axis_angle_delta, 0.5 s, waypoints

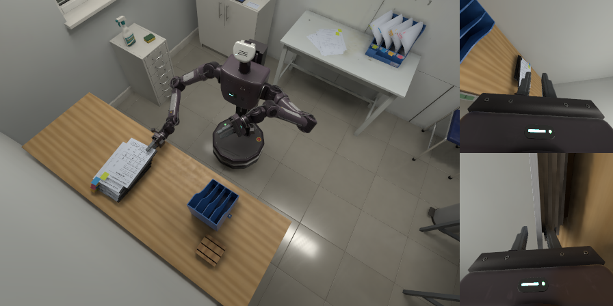R 712 -353 871, 100 -7 0, 0 0 -100, 36. L 565 105 1227, 77 -59 -25, -7 -47 88, 22. Base. Camera 1116 398 2256, -41 -18 -89, -46 89 3

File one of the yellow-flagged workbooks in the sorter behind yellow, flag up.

right position: 0.2 -0.3 0.0; gripper: 0.0
left position: -0.1 0.0 0.0
base: 0.0 0.0 0.0
